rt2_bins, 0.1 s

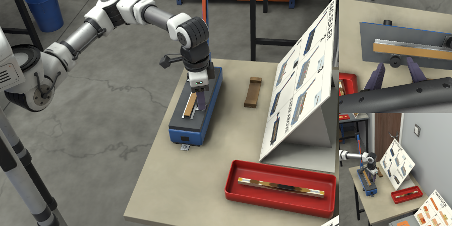R 650 -225 106, 0 0 -100, 44 90 0, 51. Base. Camera 224 -1037 941, 27 67 -69, 86 -48 -14

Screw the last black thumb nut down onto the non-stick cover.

0 124 129 143 128 128 128 115 128 128 128
